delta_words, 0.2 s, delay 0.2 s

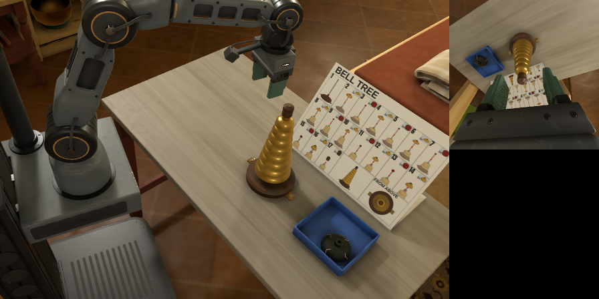R 151 614 772, 0 100 1, -45 -1 89, 60. Base. Camera 1734, 6 74 67, 100 -8 0

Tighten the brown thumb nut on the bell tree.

done
